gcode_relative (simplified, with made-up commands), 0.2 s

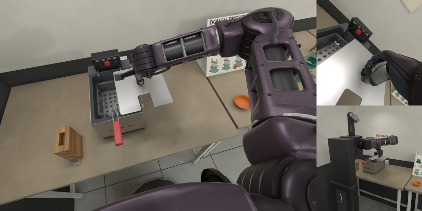R 510 -60 237, -1 0 -100, 100 -1 -1, 22, tips 13 21 105, 20 55 105, 5 56 105, -9 36 47, -18 35 43. Base. Head -16 58. Camera 119 -21 675, 51 -15 -85, -28 -96 0

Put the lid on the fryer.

G91 G1 X10.1 Y47.3 Z0.9 A0.0 B0.0 C0.0 S7.0
